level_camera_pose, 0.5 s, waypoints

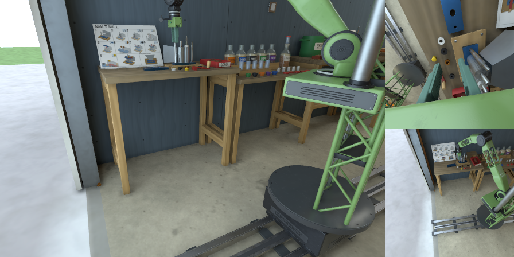R -108 55 1459, 1 100 1, -44 0 90, 37. Base. Camera 1018, 0 40 92, 100 -1 0
R473514615501600501456500590037 B500500500

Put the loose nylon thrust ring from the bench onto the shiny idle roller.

R470547606500600500456499590037
